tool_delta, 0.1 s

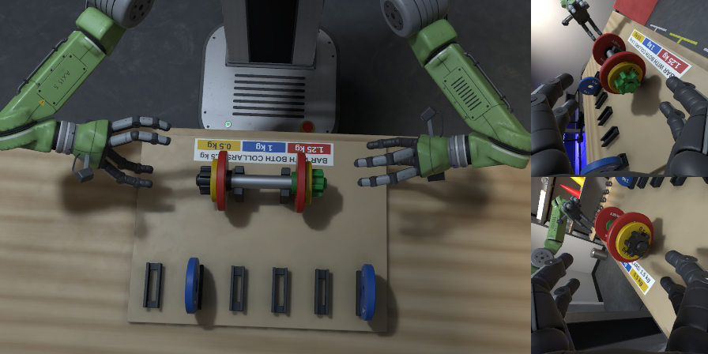R -211 1164 318, 92 37 -10, -38 81 -45, 110, tips 18 -63 147, 18 63 147, -18 62 147, -18 -62 147. L 199 1164 304, -93 38 -3, 31 81 50, 111, tips 18 63 146, 18 -63 147, -18 -63 146, -18 63 147. Base. Camera 1327, 0 97 23, 100 0 0

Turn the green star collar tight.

done
